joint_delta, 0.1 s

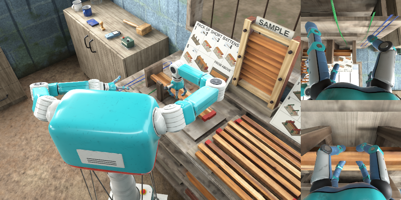R joints 65 51 -68 89 80 -83 48, 500 -257 927, 0 0 -100, 100 4 0, 41, tips 0 -26 122, 26 0 122, 0 28 122, -28 0 122. L joints 50 49 -68 112 31 -41 -2, 497 94 931, 56 -53 -64, 16 82 -54, 100, tips 0 57 123, 90 0 114, 0 -57 123, -90 0 114. Torso joints 512. Base. Camera -686 -356 2093, 69 16 -71, 16 -98 -6

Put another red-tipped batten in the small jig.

R500502501502500500500485t500508497i485497494m505485495r511497496 L500500500500500500500499t500500500i504500496m500500500r496500497 B500500500
